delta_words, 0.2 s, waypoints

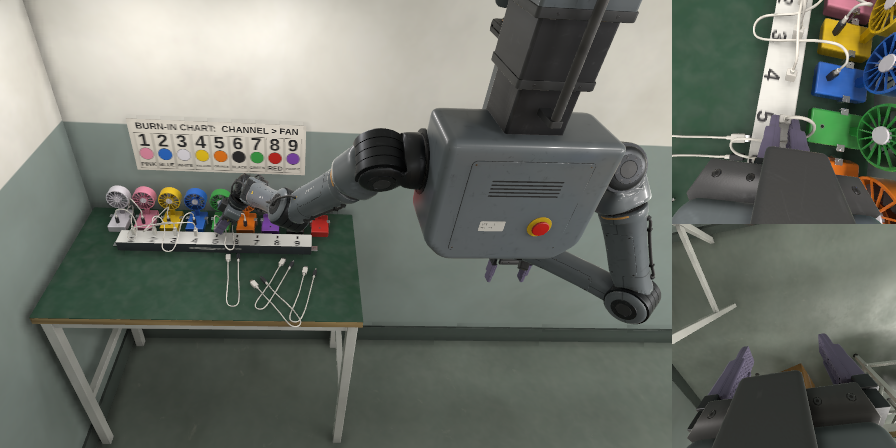R 588 1007 1022, 0 100 0, 100 0 7, 94. L -329 1060 1243, -52 86 -2, -4 0 100, 15. Base. Camera 1133, 4 63 77, 100 -7 0

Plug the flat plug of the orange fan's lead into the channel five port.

R right 0 L left 1 down 3 close 15
